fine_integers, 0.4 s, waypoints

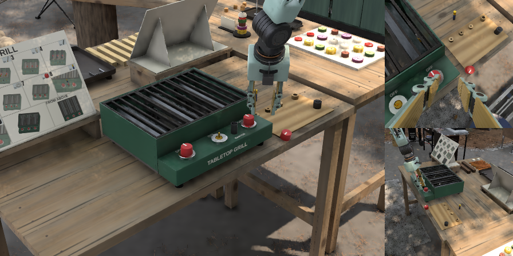R 665 45 171, 27 -25 -93, -71 -71 -1, 50. Base. Camera -402 1243 1043, 66 -55 -51, -65 -76 -2
66470,4456,17148,27369,-11330,5284,4961,0,0,0

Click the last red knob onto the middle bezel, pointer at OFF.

64497,-7236,10763,24225,-16399,8130,4961,3,1,-1
